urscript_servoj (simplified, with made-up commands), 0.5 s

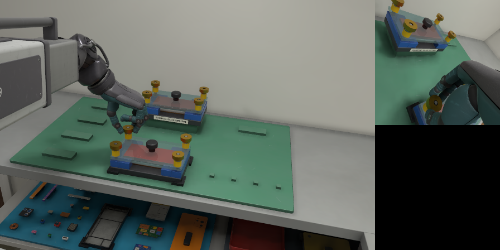R joints 6 78 132 -37 -65 76, 698 -159 82, 0 0 -100, 34 -94 0, 19, tips 15 30 122, 24 64 123, 6 64 122, -9 30 77, -18 32 68. Torso joints 710. Base. Camera -125 -247 536, 88 -6 -47, -4 -100 5
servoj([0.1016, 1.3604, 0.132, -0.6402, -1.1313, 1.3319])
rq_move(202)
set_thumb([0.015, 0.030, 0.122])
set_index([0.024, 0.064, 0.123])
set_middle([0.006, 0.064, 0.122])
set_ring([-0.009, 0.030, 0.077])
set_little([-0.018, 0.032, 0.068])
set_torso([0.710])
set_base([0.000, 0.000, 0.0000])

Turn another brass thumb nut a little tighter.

servoj([0.0893, 1.3655, 0.142, -0.6563, -1.2126, 1.4403])
rq_move(243)
set_thumb([0.017, 0.050, 0.114])
set_index([0.022, 0.052, 0.120])
set_middle([0.006, 0.054, 0.119])
set_ring([-0.008, 0.029, 0.069])
set_little([-0.015, 0.030, 0.060])
